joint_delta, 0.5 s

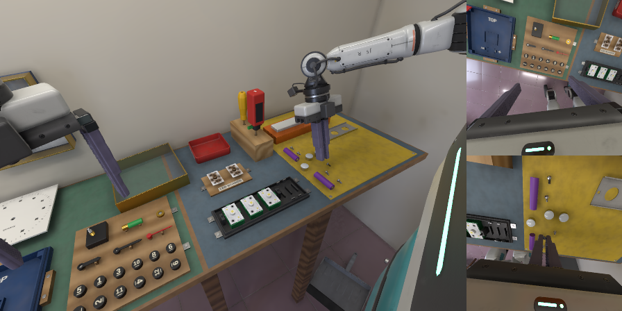R joints 79 75 -95 98 -81 89 -136, 339 -403 55, -31 13 -94, -37 -93 0, 8. L joints 108 34 -96 93 -75 94 -122, 478 156 243, 0 0 -100, 0 -100 0, 128. Torso joints 391. Base. Camera 179 126 474, 56 -55 -62, -74 -66 -9

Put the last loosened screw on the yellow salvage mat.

R484493494492492480496492
